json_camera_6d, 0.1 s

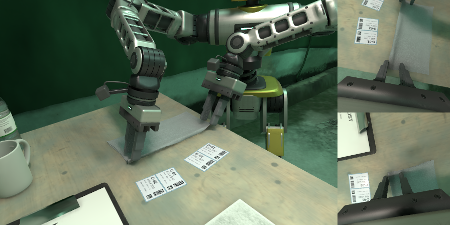R -85 90 578, -20 94 27, -53 -34 78, 30. L 112 16 680, -36 92 15, -53 -33 78, 30. Camera 1255, -10 -89 -45
{"right": {"position": [-0.085, 0.090, 0.578], "rotation": [-0.824, -0.008, -0.567, -0.531, -0.339, 0.777], "gripper": 0.030}, "left": {"position": [0.112, 0.016, 0.680], "rotation": [-0.766, -0.206, -0.609, -0.530, -0.334, 0.779], "gripper": 0.030}}

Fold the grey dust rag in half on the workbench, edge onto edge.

{"right": {"position": [-0.085, 0.085, 0.577], "rotation": [-0.827, -0.009, -0.563, -0.527, -0.336, 0.780], "gripper": 0.030}, "left": {"position": [0.112, 0.011, 0.678], "rotation": [-0.766, -0.206, -0.609, -0.530, -0.334, 0.779], "gripper": 0.030}}
